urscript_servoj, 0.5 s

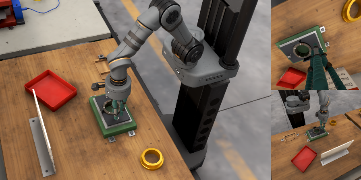R joints -56 44 27 112 -12 48 158, 481 200 92, 0 0 -100, -36 93 0, 20. Torso joints 780. Base. Camera 820 1041 1209, -30 -61 -73, -92 38 6
servoj([-0.9692, 0.7631, 0.4641, 1.9548, -0.2175, 0.8447, 2.7512])
rq_move(215)
set_torso([0.780])
set_base([0.000, 0.000, 0.0000])

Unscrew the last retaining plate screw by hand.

servoj([-0.9820, 0.7757, 0.5126, 1.9718, -0.1952, 0.7674, 2.7725])
